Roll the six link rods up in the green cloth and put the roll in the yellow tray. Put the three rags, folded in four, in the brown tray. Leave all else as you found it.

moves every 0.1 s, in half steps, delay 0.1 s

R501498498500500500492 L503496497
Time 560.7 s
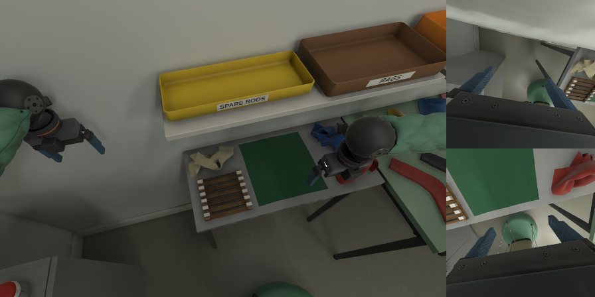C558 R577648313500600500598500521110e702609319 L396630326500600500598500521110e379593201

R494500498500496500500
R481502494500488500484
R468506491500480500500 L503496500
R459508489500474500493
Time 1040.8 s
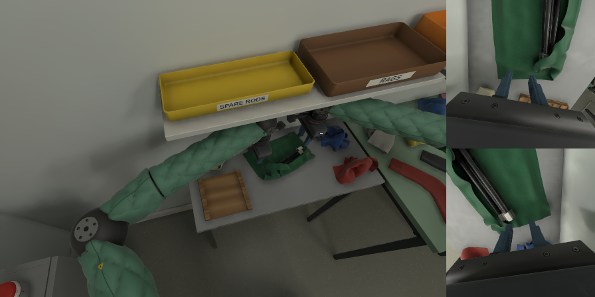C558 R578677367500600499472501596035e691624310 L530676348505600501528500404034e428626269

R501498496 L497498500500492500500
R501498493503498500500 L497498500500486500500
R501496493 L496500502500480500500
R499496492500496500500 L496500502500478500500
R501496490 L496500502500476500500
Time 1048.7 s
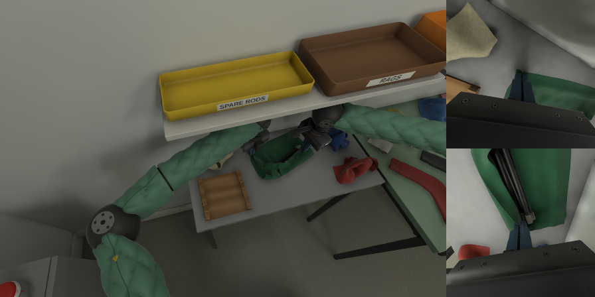C558 R577679359499600502453498588002e694625309 L526687359499600500588501548002e433630273

R489498522485500495500
R489498519485500495500
R491498516489500498500
R492498512493500499500
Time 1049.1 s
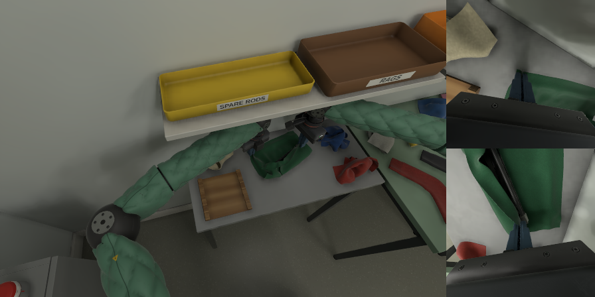C558 R575679364501600492453508588002e688626312 L526687359499600500588501548002e433630273

R495498506496500499500
hold
hold
hold
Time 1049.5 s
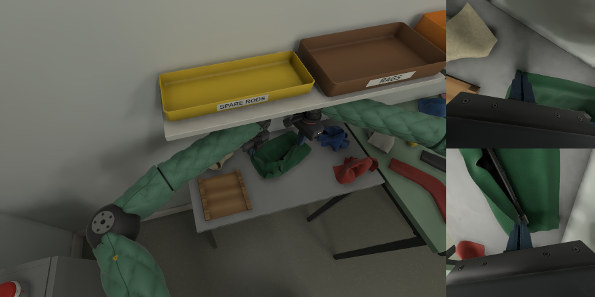C558 R575679365502599490453510588002e687626313 L526687359499600500588500548002e433630273

R497498500503500500510
R496498505504500501514
R495498506504500501500
R495498506504500501500
hold
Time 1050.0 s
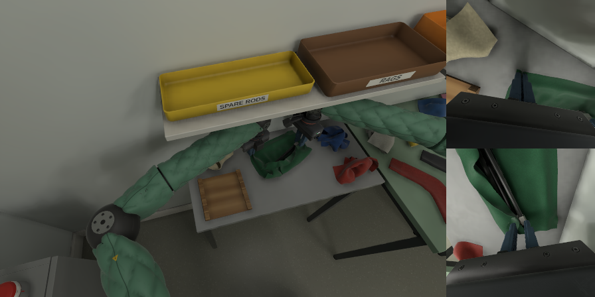C558 R574679366501600492453507588016e686626313 L526687359499600500588500548002e433630273

hold
R497496500503500500500
R496496505
R492498509506500500500
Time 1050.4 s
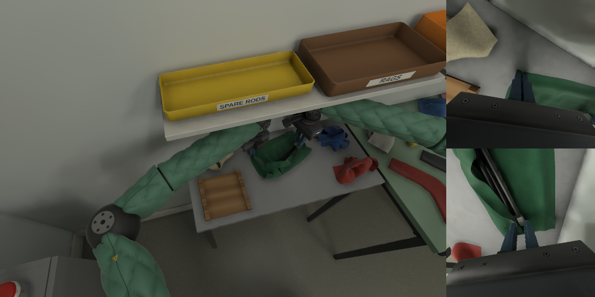C558 R574679366501600493453506588016e686626313 L526687359499600500588500548002e433630273

R490498512507500501500
R488498514509500502500
R491498513509500502500
R491502513509500502500
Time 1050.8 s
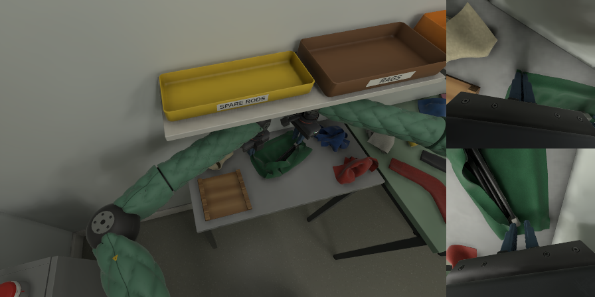C558 R572679370500600499453501588016e685626313 L526687359499600500588500548002e433630273

R491506511509500502500
R495510509510500501500e490498505
R496508507510500501503e492496503
R498500506509500502500e496500502
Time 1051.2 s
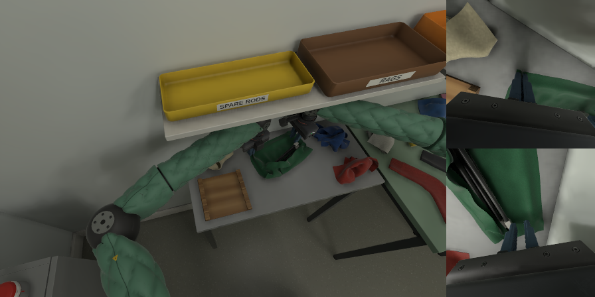C558 R571681372499600505453495588016e685625313 L526687359499600500588501548002e433630273

R497488503509502502504
R499478502509504502500
R497474500507504501500
R499474502506504502500
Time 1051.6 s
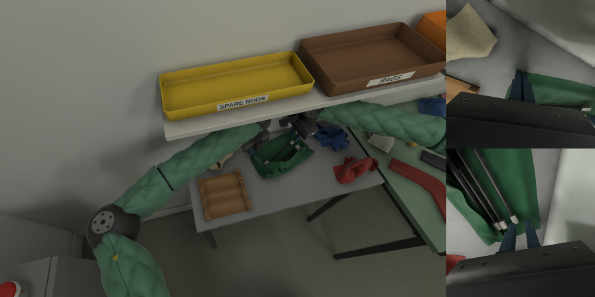C558 R571680373498599511455489588020e686624313 L526687359499600500588500548002e433630273

R497478500
R498488499502502501503
hold
hold
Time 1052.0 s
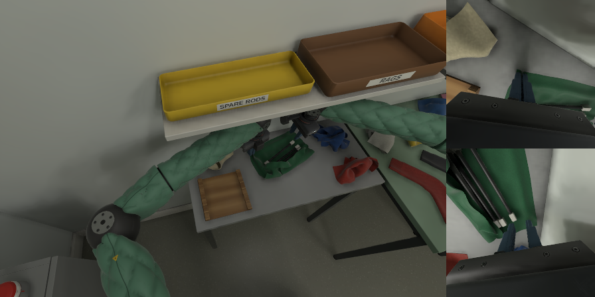C558 R570676374497599513456487589023e687623312 L526687359499600500588500548002e433630273

R500496500503506503500
R500496500506514505500
R501496498508520507500
R500498497509522508503
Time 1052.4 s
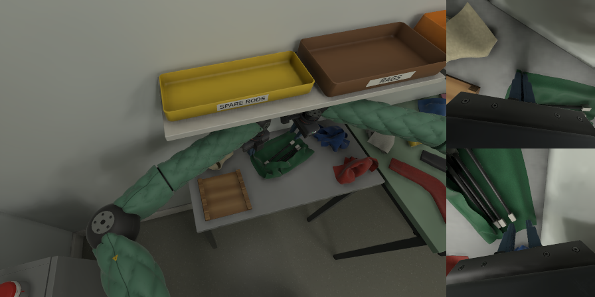C558 R570676374495599516462484591023e688624312 L526687359499600500588500548002e433630273

R498496499509526508500
R498496499511528509504
R498496499511528509500e500506500
R501498498511530509500
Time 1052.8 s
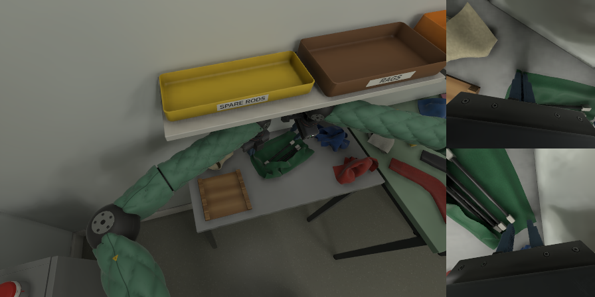C558 R571676374493597524482475595027e691624311 L526687359499600500588500548002e433630273

R502496501509530511500
R501498498508530509503
R501498498506530508500
R500498500503528508500
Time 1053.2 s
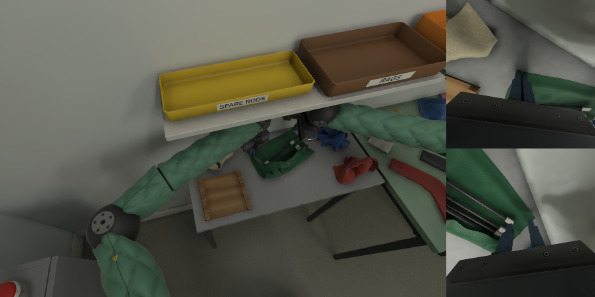C558 R571676374492595531504469595030e692626310 L526687359499600500588500548002e433630273

R500498500502528510500
R500498500502528510500e495508503
R499500502501528511500
R497498503500530513500
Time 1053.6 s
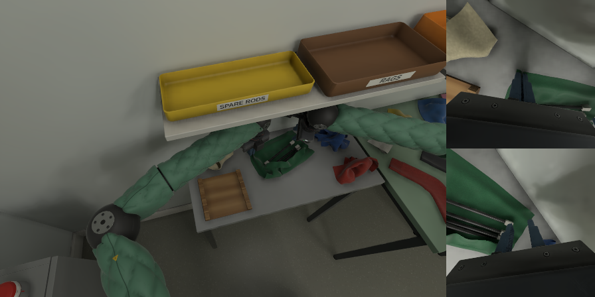C558 R571676375493594534526468591030e693627309 L526687359499600500588500548002e433631273

R497502503498530514500
R498502506500530516500
R498502506500532516500
R498502506500532516503
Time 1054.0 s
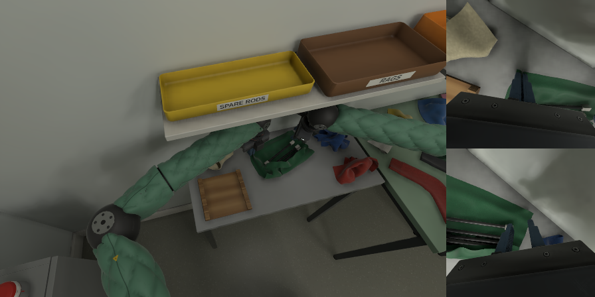C558 R571677376490593536548473583030e693630309 L526687359499600500588500548002e433631273

R498504506498532517500
R498502509498530517500
R498504509498530517500e497518500
R498504509500528516500e497516500
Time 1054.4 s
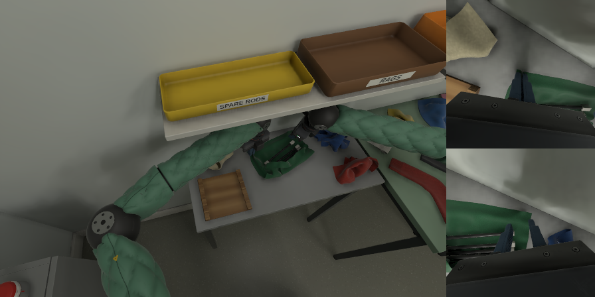C558 R571679378487592537568481570033e694633309 L526687359499600500588500548002e433630273

R498502509500528516500e497518500
R496504507500526516500e493524502
R496502507500524516500e493522502
R498502506500522513500e493520502
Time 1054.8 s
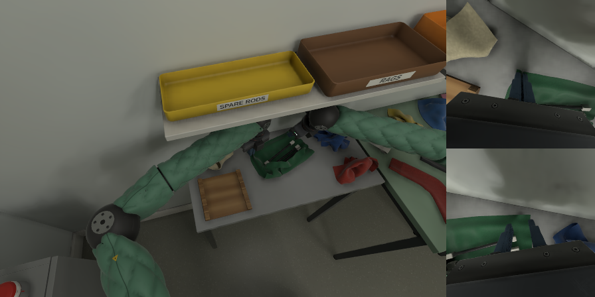C558 R570680380485591539581489557033e695635308 L526687359499600500588500548002e433630273

R498500506501520511500
R498500506499518510500
R499500504499514510500
R499500502499512507500
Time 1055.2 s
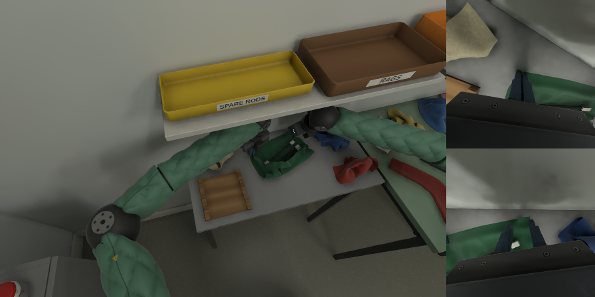C558 R570681381483590541590497544033e695638308 L526687359499600500588500548002e433630273

hold
hold
R498496499
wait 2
R499502502
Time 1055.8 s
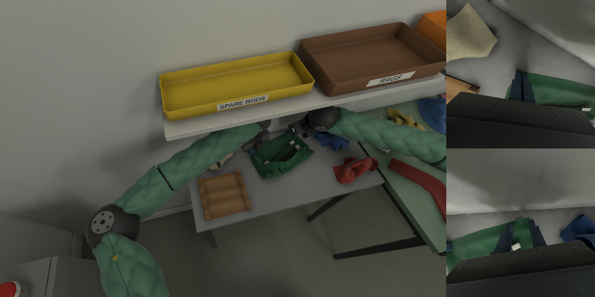C558 R570681382482589541592500540033e695639308 L526687359499600500588500548002e433630273

R497506503
R496510505
R496510505
R496512505
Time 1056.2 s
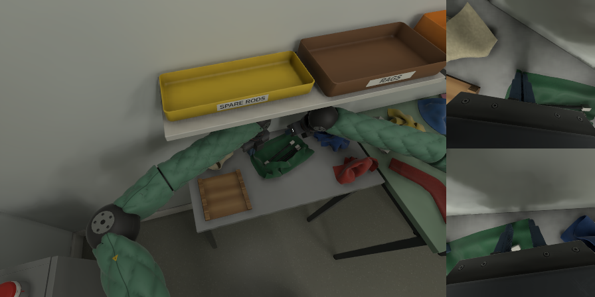C558 R570683383482589541592500539033e694640308 L526687359499600500588500548002e433630273

R497510503
R497508500
R498504499
hold
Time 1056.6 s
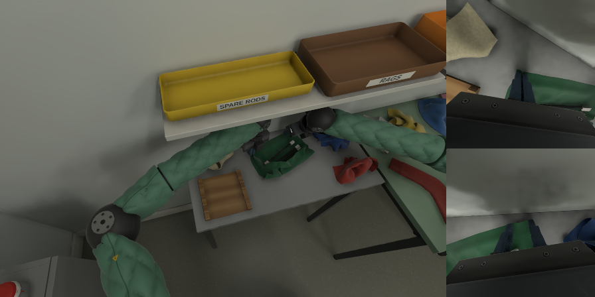C558 R569685384482589541592500540033e694641308 L526687359499600500588501548002e433630273

R500502497500500500493
hold
R497502497500500500490e490502505
hold
R495502496500500500490
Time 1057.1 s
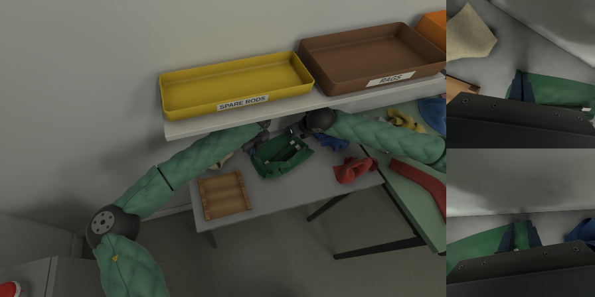C558 R569685384482589542592500540023e694641308 L526687359499600500588500548002e433630273

R495502496500500500490
R497502497500500500496
R497502497
R497502497500502500497
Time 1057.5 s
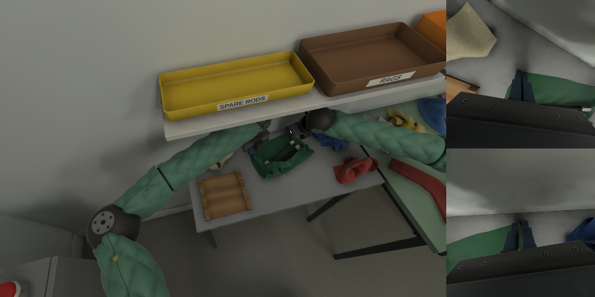C558 R569685384482589542592500540009e694640308 L526687359500600500588500548002e433631273

hold
R498502499
R498502499498500499495
hold
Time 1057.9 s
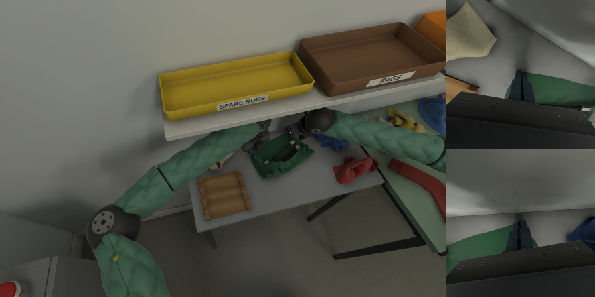C558 R568685383482589542592501539004e693641308 L526687359500600500588500548002e433631273

hold
R500502500501500498500
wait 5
R501496498500498500500 L497496497505500504500
R501490496 L498490496510500506500
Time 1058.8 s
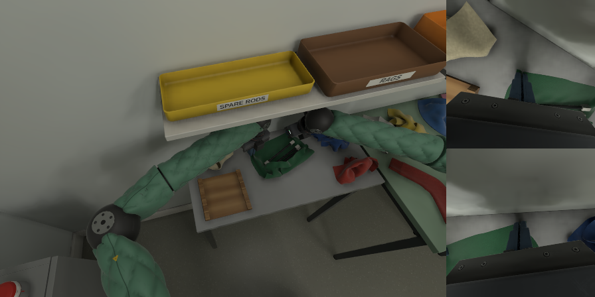C558 R568685383482589542592500540002e693640308 L526687359500600500588500548002e433630273

R502482494503496500500 L500482494516498509500
R502476491504496501500 L499476492518498510500
R504472490504494501500 L501474490519498511500e499480502
R504474490504494501500 L502474491519498511500e502480501
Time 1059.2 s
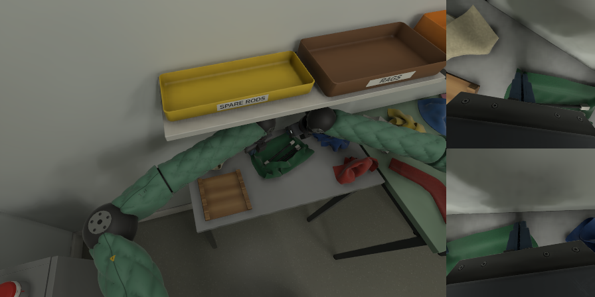C558 R568683382480588542591501542002e695640308 L527684358493599511587500549002e432626272

R505474488504496501500 L504474490519500511500e500482500
R506474487506496502500 L505474485519500511500e500486500
R509472484506496502500 L506472484521500513500e500484500
R510472482504498501500 L509472481521500513500e502482501
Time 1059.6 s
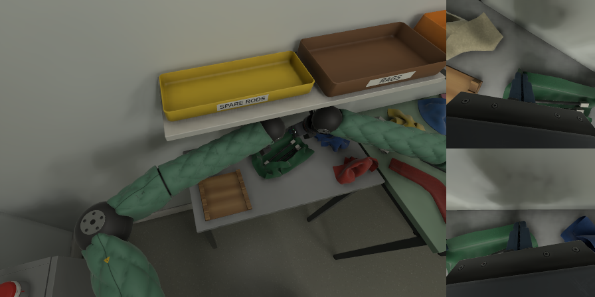C558 R569678380477586544589501545002e699638306 L528679356486596525587500549002e431621271

R510472479504498501500 L508474478519500511500
R510474479504498501500 L510474477518500510500
R512478476504496501500 L511476475516500509500
R514478475504496501500 L512476474516500509500
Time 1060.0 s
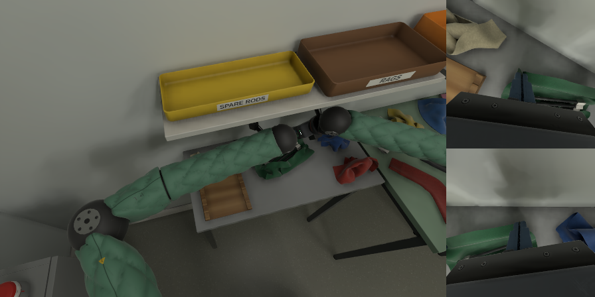C558 R571674376475585546588500547002e702636304 L530675352479591537587500549002e431618271

R516478472 L514478472513500509500
R516480472503498503500 L514480472512500508500
R514484475 L511484475510500506500
R510488479503498500500 L507486480507500504500e507494504
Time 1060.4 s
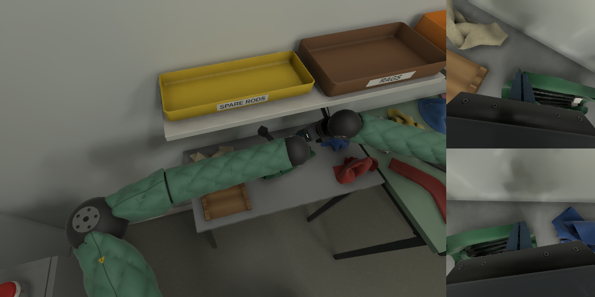C558 R575670371472583548587501549002e708635300 L533670347474584547587500549002e432615272

L502490489503498503500e507494504
R501494496e497500503
R500496500500500500500
R501496498 L498498496
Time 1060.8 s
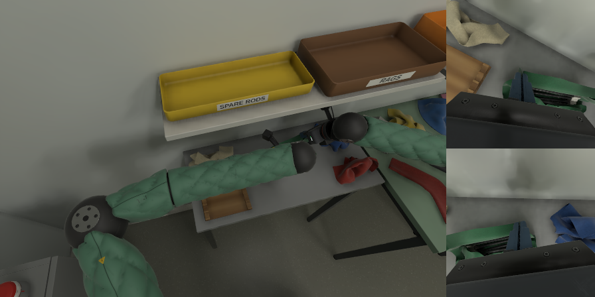C558 R576669369472583549587500549002e709636300 L534669345472583548587500550002e433613272

hold
hold
hold
hold
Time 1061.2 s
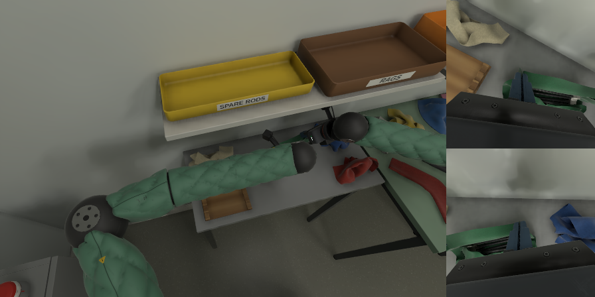C558 R576669369472583548587500550002e709635299 L534669345472583548587500550002e433613272

hold
R502496494 L501496493502500501500
R506494487503500500500 L503494487
R510494482 L506494481503500503500
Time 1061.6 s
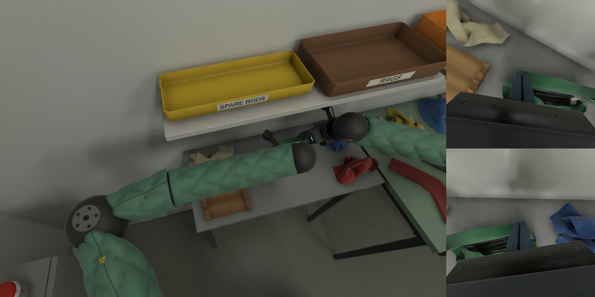C558 R576669369472583548587500550002e709635299 L535669345472583549587500550002e433613272

R510494479503500503500 L508494478
R511494478503500503500 L510494477503500503500
R511494478504500501500 L508494478503500503500
R511498478 L508498478504500501500
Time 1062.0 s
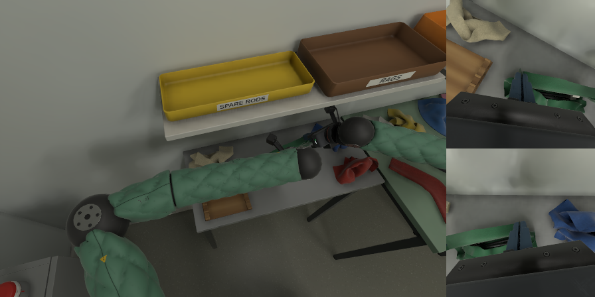C558 R578668365471581550587501549002e713635297 L537668341471581550587500549002e434613272

R511502478503500500500 L510502477
R512504476504500501500 L511506475503500503500e509502508
R512504476 L511506475
R513504479503500503500 L511504478503500503500
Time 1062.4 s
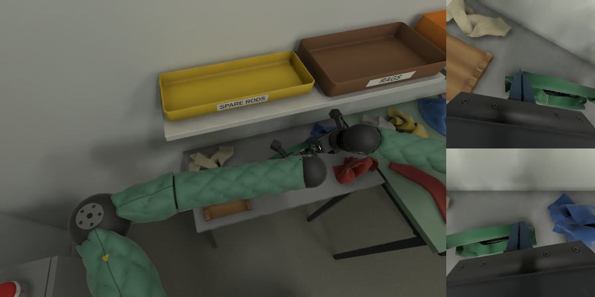C558 R580669361470580552587500550002e716636294 L539669337470580553587500549002e435612273

R509504484 L507504482
hold
R501498496501500498500
hold
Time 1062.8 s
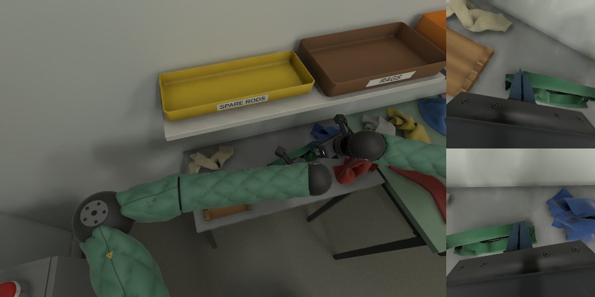C558 R582670358469579553587501549002e719637292 L541670334470579554587500549002e436613274

hold
hold
hold
R498498499
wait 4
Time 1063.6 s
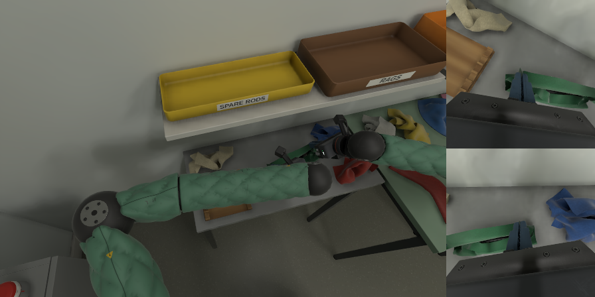C558 R582670358469579553587500549002e719637292 L541670334470579554587500549002e436613274

hold
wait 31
R501492496 L498492496
R502486494 L500488494
R502482494 L501482493
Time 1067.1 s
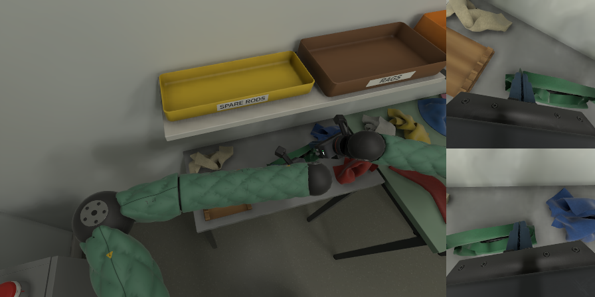C558 R582669357469579553587501549002e719637291 L541669334470579554587500549002e436612274

R502482494 L501482493
R502482494 L501482493
R502486494 L500486494
R501490496
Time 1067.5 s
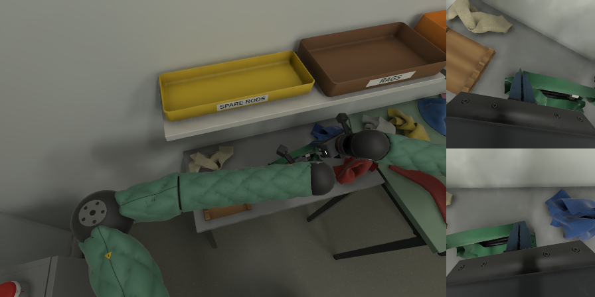C558 R583666356469579553587500549002e720636291 L541666333470579554587500549002e436611274

L498496496
hold
hold
hold
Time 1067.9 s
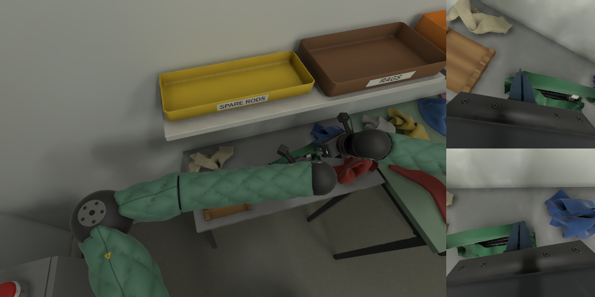C558 R583666356469579553587500549002e720635291 L541666332470579554587500549002e436611274

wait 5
R499498502498500499500 L493502505496500499500
R496500505496500499500 L490508512491500495500
R495500506493500499500 L486514519487498491500
R495500506492500501500 L484514521484498491500
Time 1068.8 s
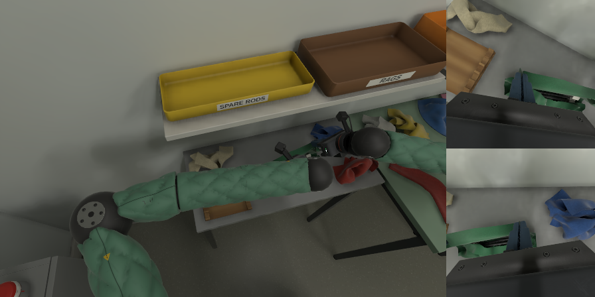C558 R582666357469580551587502549002e719635292 L540668335472583549587500550002e435613273

R493500508492500501500 L486514522482500490500e494522498
R493500508492500501500 L485516524481500489500e493520496
R495500506492500501500e488496511 L485518524481500489500
R495500506490498499500 L487518521481500489500
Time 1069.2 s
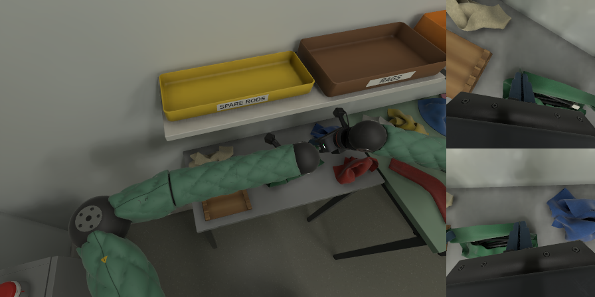C558 R581667359469583546587505549002e717636293 L538671340478589539587500550002e433615272

R496500507489498501500 L490518521482500490500
R496500505487500502500 L490518521482500490500
R496500505486500501500 L491520519482500490500
R496500505486498501500 L493520518482500490500
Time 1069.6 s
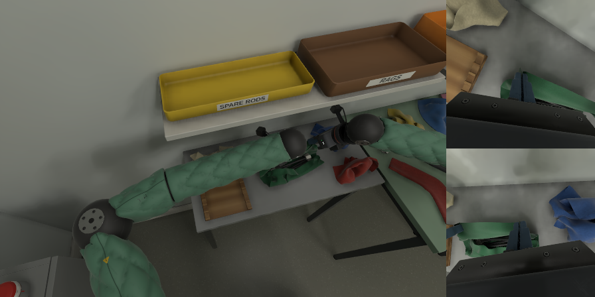C558 R581668360468586539587511549002e716635294 L536675344485595527587500549002e432620272

R496500505486498501500 L493520515482500490500
R496500505486498501500 L493522515482500490500
R496500502489498501500 L494520513484500491500
L494520510485498493500
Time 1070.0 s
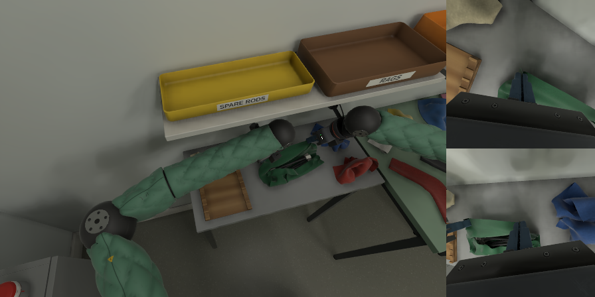C558 R580669362466590529586517549002e713635296 L535680348493599513587500549002e433626273

R501498498497500500500 L496522507485500493500e510522506
Re493504505 L496522505487500491500
L495520503488500492500e512526508
L494524500488498495500e513526509
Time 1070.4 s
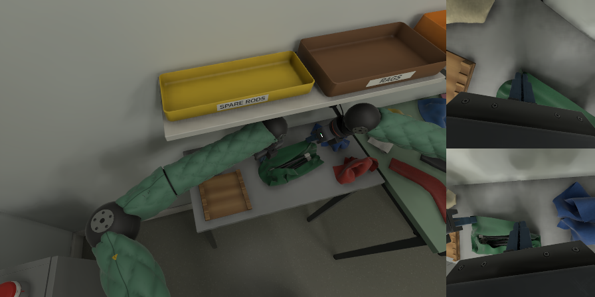C558 R580669362465590527585518549002e713634296 L535684350498600505587499549002e434628273

L495506503e513508509
L494506498497500500500e510512506
Re493508505 L494500498e509506505
hold
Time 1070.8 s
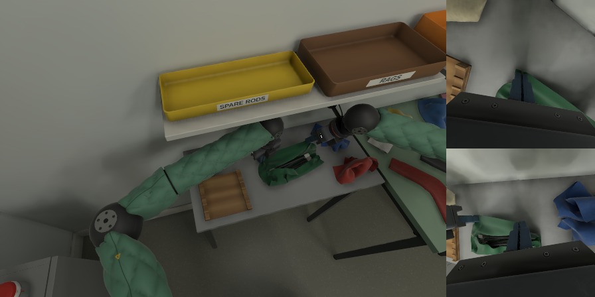C558 R579669362465590527585518549002e713634296 L535686350501600501587499549002e434631273

hold
R503492500
hold
L494500498499500502510
L493502496499500502508
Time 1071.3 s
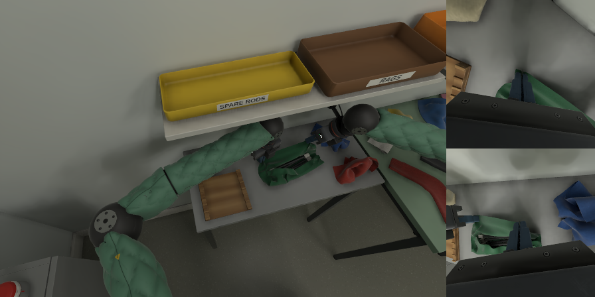C558 R579669362465590527585518549002e713635296 L535686350501600500587499549002e434631273

L488502495500500503514
L490500494
L490500494500498503507
L492500493
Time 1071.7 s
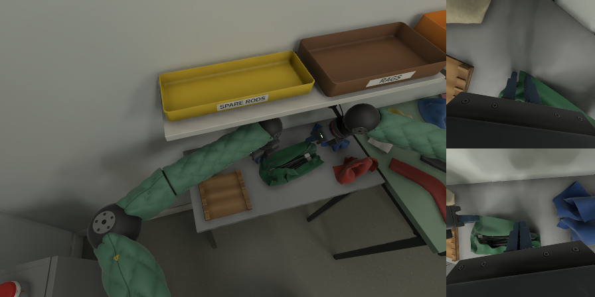C558 R580669362466590527586518549002e713635296 L534686350500600500587500549022e433631273

L492500493500500500507
L491500495
L491500495500500500504
L493500496
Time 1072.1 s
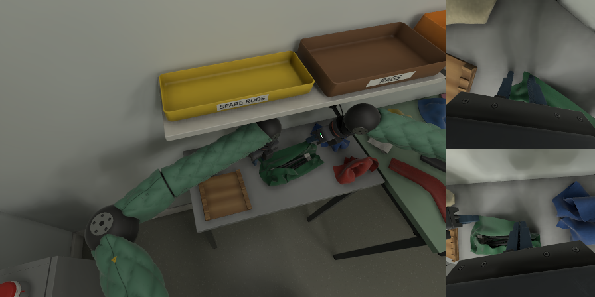C558 R580669362466590527586518549002e713635296 L533686349500600500587500549034e432631272

L495500496
L497494495500504500500
L501484493501510498500
L506468490504518495500
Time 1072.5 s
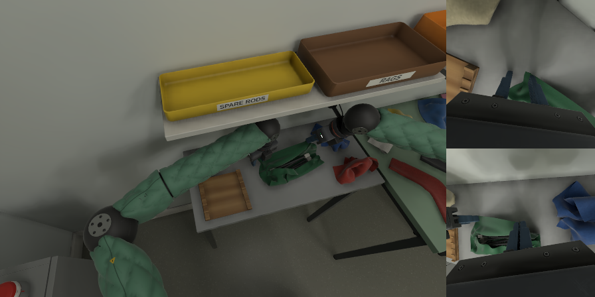C558 R580669362466590527586518549002e713635296 L532686348500600500588500548034e431631271

L510456488505524494500
L512456486505528494500
L512466486504530495500
L512476486504530495500e502496501
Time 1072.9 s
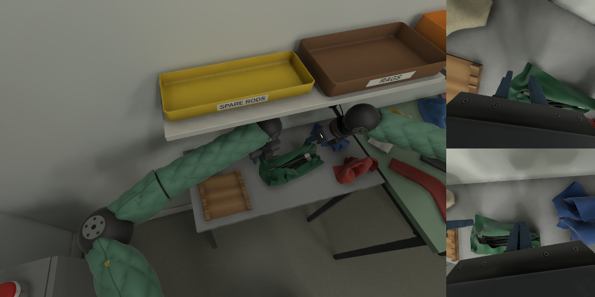C558 R580669362466590528586518549002e713635296 L534678346504600503595495532034e429629270

L512484486503528497500
L513490488504530498500
L515492489504532498500
L518492489506534500500
